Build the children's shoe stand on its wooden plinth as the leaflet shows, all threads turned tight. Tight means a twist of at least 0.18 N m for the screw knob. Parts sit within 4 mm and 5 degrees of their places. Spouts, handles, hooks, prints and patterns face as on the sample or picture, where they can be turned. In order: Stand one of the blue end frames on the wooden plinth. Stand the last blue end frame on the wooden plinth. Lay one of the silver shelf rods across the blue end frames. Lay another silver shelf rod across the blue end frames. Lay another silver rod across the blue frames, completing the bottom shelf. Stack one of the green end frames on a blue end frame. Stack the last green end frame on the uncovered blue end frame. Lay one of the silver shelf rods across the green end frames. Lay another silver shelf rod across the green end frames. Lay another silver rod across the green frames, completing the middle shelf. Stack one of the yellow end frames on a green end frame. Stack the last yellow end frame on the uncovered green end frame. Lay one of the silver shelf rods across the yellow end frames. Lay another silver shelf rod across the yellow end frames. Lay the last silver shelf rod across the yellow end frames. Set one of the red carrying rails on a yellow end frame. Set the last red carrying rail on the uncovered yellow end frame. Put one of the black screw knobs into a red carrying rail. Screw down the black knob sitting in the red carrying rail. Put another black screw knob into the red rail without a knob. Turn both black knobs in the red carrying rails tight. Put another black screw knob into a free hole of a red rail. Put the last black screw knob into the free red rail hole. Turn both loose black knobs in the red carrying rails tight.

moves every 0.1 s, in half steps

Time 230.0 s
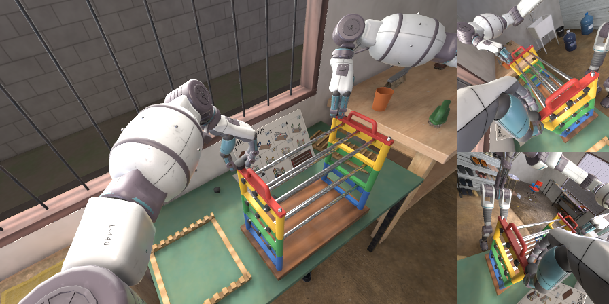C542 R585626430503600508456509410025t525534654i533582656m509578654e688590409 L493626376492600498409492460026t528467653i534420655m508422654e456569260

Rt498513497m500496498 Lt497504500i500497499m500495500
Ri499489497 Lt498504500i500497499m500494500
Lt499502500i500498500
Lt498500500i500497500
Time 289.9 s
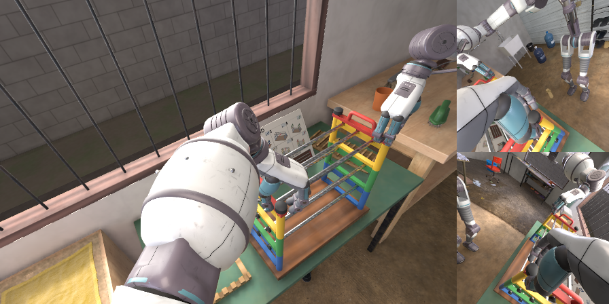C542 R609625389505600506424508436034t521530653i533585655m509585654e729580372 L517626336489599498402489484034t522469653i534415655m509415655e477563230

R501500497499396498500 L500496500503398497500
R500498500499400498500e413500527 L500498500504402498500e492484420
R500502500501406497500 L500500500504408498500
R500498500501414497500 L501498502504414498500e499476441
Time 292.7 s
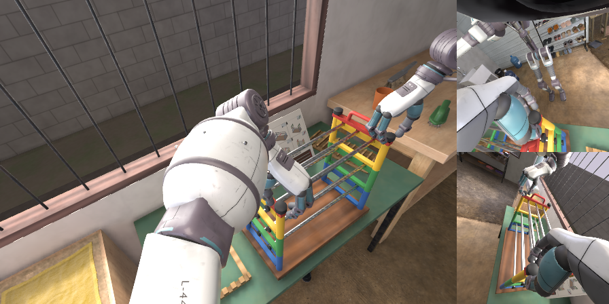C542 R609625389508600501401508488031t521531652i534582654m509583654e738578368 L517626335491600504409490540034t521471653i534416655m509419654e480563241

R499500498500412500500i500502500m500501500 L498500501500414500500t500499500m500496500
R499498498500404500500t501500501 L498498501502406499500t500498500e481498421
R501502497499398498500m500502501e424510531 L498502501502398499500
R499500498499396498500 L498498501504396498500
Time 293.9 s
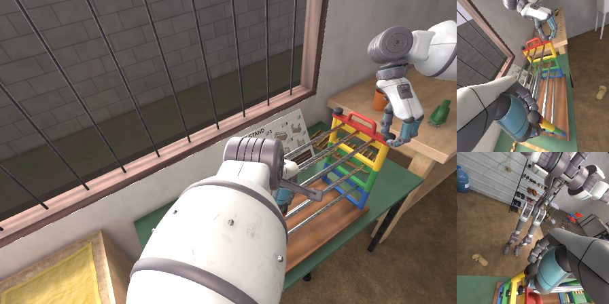C542 R609625389498600508511509401028t522532653i534582655m509580655e705581378 L516626336495600492458491410027t521468653i534421655m509421654e475556209

R500502500500504500500i500495500 L502502499502504499500m500505500
R500502500500510500500i500493500m500501500 L500502500502510499500m500505500
R500502500500532500500i500494500e524494495 L500502500500532500500t501496499i500503499m500500499
R498500501500558500500t500503499i500499499m500498499 L502502499498558501500t501492499i500505499m500501499
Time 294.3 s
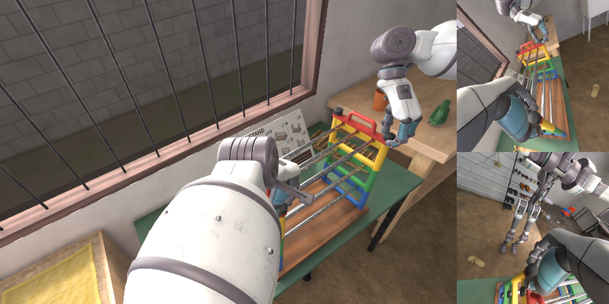C542 R609625389500600509495509401027t521531653i534576655m509581655e707581378 L516626336494600494443491418025t521468653i534421655m509423654e475557210

R499500503500578500500t500507499i499499499m500496499 L502500499498576501500t501488497i499507498m500503498
R499502503500588500500t501510498i499497498m500495498e571500483 L502502499497586499500t501487497i499507498m500506498e502518556
R499500503501594502500t501511498i499495498m500495498 L502500499499594498500i499508498
R499498503501602502500t501511498i499494498 L502500499498600501500e509510582
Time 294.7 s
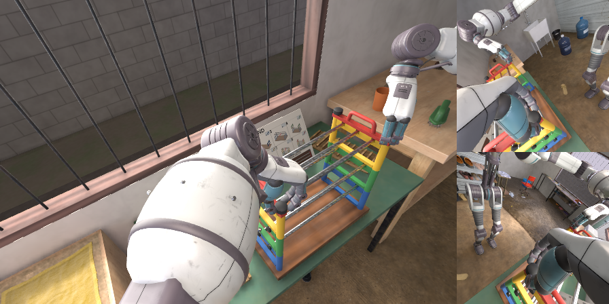C542 R609626389506600507437510423023t522534653i534577654m509578654e720580375 L517626335492600498406492467023t521466653i534421655m509424654e475561220

R501498502499604503500e587490469 L502500499498602501500
R501498502500600504500 L500500500498600501500
R501498502502594504500t501507498i499497499m500497499 L499500498498594501500t500492499i499505499m500503499e520498581
R500502500502588504500t500502500i500499500m500499500 L499502498497588503500t500498500i500501500m500501500
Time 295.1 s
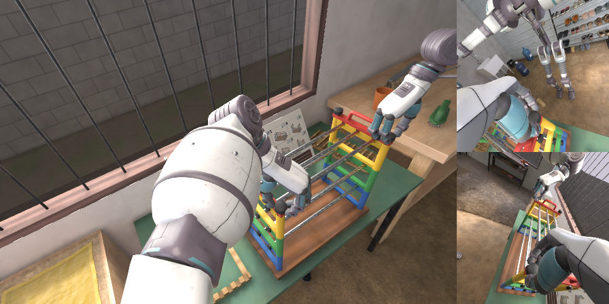C542 R609626389509600501402509483024t522533653i533577654m509579654e734578369 L517626335493600505407491536024t521467653i534422655m509424654e478563236

R498498501502576504500t500499500i500501500m500501500e540484482 L499500498497576503500t500501500i500499500m500499500
R500498500500550504500 L500500500497548503500
R500498500501522502500t500499500i500501500m500501500 L498500501497520503500i500499500m500499500
R500500500500502500500i500501500m500501500 L498500501499502503500t500501500i500499500m500499500
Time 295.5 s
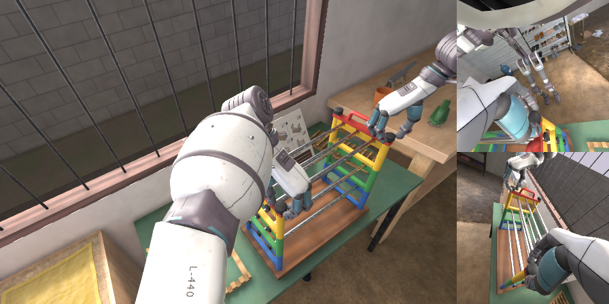C542 R609625389508600499401508512027t521532653i534579655m509580654e740576367 L517626335493600506422491562027t522468653i535420655m509422655e481563245

R497500499500484500500t500497500i500503500m500503500 L497500499498486501500t500504500i500496500m500496500
R499500498500458500500i500503500 L498500501500458500500i500495499m500495499e492496473
R502500499500434500500 L498500501500434500500t500502500m500496500
R499500498500418500500t501500500i500504500m500502500 L498500501500418500500t500499500i499498500m500496500e482498438
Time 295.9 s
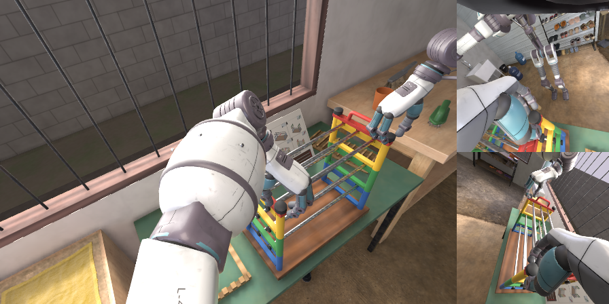C542 R609625389508600502403508478033t521529653i534582655m509583654e737577368 L517626335491600503406490532035t521471653i535415654m509418654e479562240

R498500496500410500500t500502500 L500500500502408499500t500498500
R499498498500402500500e429510528 L498498501502400499500e482494413
R501498497499396498500t500501500m500501500 L498498501502396499500
R501498497499396498500e412502529 L498498501504398498500e489486413
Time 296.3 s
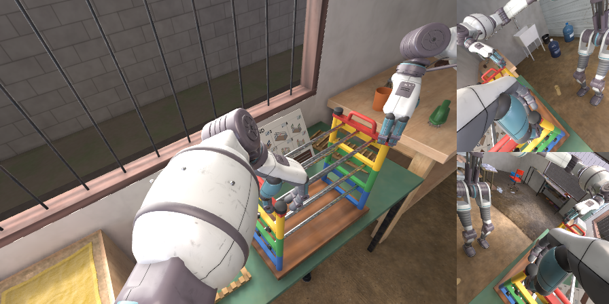C542 R609625389503600508440508420033t521531653i534585655m509585654e724580373 L517626336491599496408490463035t521470653i534415655m509415654e476561224

R500502500499402498500 L500500500504402498500
R500500500501408497500 L500498500504408500500
R500498500501414497500e426494516 L499498503504416500500e501476445
R502500499500434496500t500503500i500497500m500497500 L500498500504436498500t500496500i500504500m500503500
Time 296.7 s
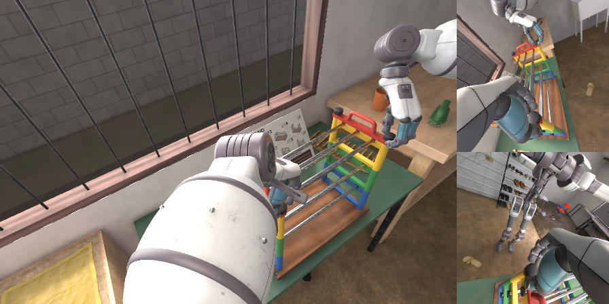C542 R609625389498600508500508400033t522531653i534585655m509585654e709581378 L516626336495600492448491415034t521470653i534415655m509415654e475557211

R501498502500462496500t500505500i500495500m500496500 L502496499502462499500t500494500i500505500m500504500
R500502500501484497500t500501500i500495500m500496500 L502500499502484499500t500494500i500506500m500504500
Rt500499500i500495500m500495500 L501500502t500500499i500506500m500504500
Ri500495500m500495500 Lt500501500i500501500m500504501
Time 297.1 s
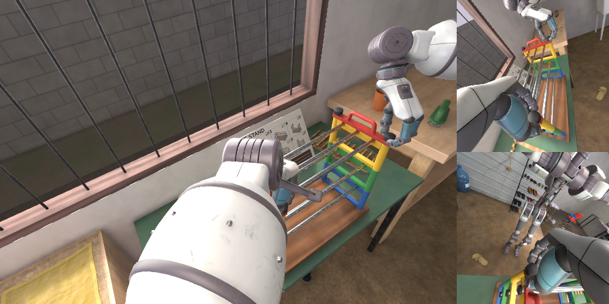C542 R609625389498600509511509401027t522532653i534579655m509580654e705580378 L517626336496600493458492410027t521467653i534421655m509421654e475556208

Ri499500500m500495500 L500500500501500502500m500505500
Rt500504500i499499500m499500500 L500500500i500502500m500501500
Rt500509498i499498499m499499499 Lt501494499i500505499m500501499
Rt501513497i500495498m500497498 Lt501491498i499506499m500502499
Ri500494498m500495498 Lt501492498i499504499m500502499
